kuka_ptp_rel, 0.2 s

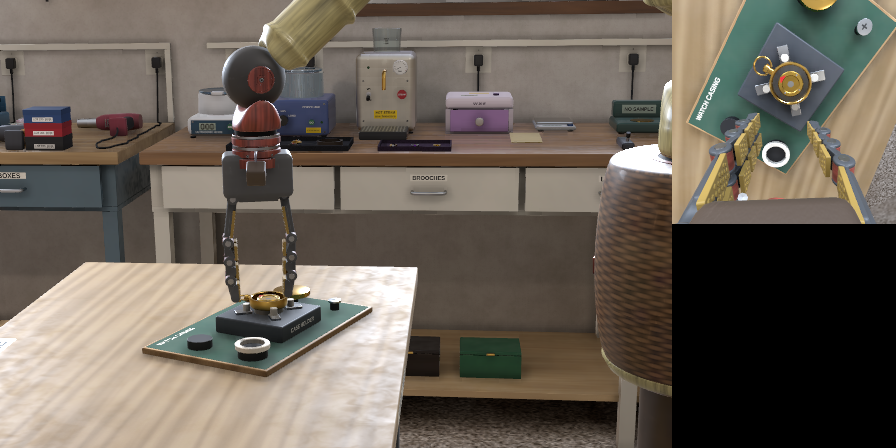R joints -45 46 21 64 0 49 102, 544 515 90, -1 0 -100, -84 -53 0, 57. Torso joints 303. Camera -165 1702 492, 44 -87 -23, -90 -44 -2

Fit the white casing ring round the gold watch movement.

PTP_REL {A1 -2.50, A2 3.10, A3 -1.27, A4 -3.34, A5 0.02, A6 1.47, A7 2.50}
GRIP(59.6)
